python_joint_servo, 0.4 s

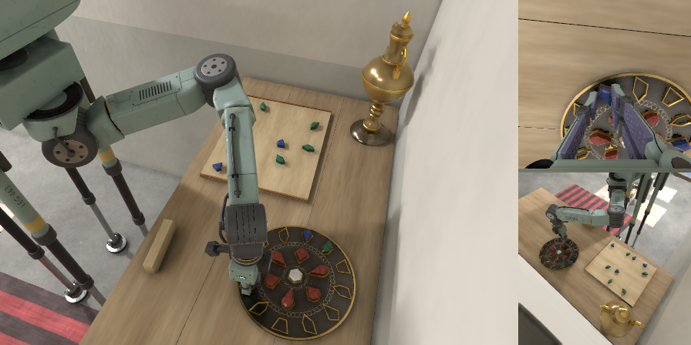R joints -47 103 94 108 -101 -82 -71, 702 -56 30, 0 0 -100, -20 98 0, 21. Torso joints 602. Base. Camera 862 -341 794, -28 59 -76, 90 43 0
arm.servo_j([-0.823, 1.801, 1.648, 1.881, -1.770, -1.432, -1.238])
arm.gripper.move(0.021)
torso.move(0.602)
base.move(0.000, 0.000, 0.000)

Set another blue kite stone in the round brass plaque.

arm.servo_j([-0.828, 1.798, 1.648, 1.882, -1.768, -1.431, -1.236])
arm.gripper.move(0.000)
